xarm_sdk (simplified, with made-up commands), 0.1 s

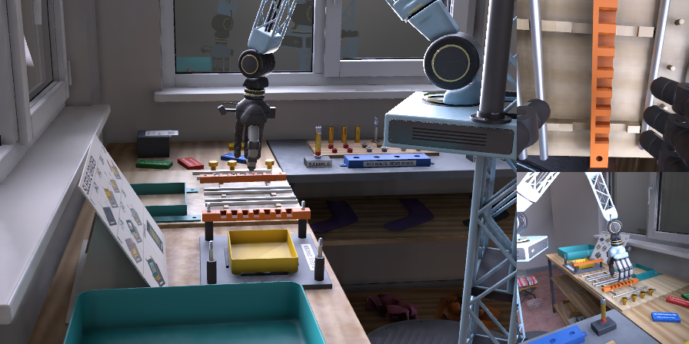R 621 9 102, 8 1 -100, 50 -86 3, 92, tips 0 -64 176, 30 54 178, 0 51 178, -30 51 178. Base. Camera -197 1828 627, 38 -88 -28, -92 -40 0
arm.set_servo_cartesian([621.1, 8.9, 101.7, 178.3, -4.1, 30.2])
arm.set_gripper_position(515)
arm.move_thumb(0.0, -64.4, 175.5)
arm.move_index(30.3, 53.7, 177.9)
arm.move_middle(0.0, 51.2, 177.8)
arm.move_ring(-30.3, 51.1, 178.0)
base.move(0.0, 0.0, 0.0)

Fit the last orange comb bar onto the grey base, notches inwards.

arm.set_servo_cartesian([644.3, 22.3, 91.8, 178.0, -0.5, 30.2])
arm.set_gripper_position(405)
arm.move_thumb(0.0, -53.8, 175.6)
arm.move_index(30.3, 41.7, 177.9)
arm.move_middle(0.0, 39.3, 177.8)
arm.move_ring(-30.3, 39.6, 178.0)
